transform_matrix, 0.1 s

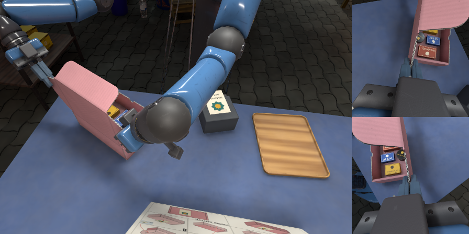R 597 -166 191, 0 64 -77, 100 0 0, 6. L 598 161 191, 0 -64 -77, -100 0 1, 6. Base. Camera 770 443 638, -52 -37 -77, -60 80 2
right matrix: 0.001 1.000 -0.005 0.597 0.768 0.002 0.640 -0.166 0.640 -0.004 -0.768 0.191; gripper: 0.006
left matrix: 0.008 -1.000 -0.002 0.598 -0.766 -0.005 -0.643 0.161 0.643 0.007 -0.766 0.191; gripper: 0.006
base: 0.000 0.000 0.000

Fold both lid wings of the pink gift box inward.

right matrix: 0.011 1.000 0.003 0.596 0.768 -0.011 0.641 -0.167 0.641 -0.005 -0.768 0.191; gripper: 0.000
left matrix: 0.015 -1.000 0.003 0.597 -0.765 -0.013 -0.644 0.162 0.644 0.007 -0.765 0.191; gripper: 0.000
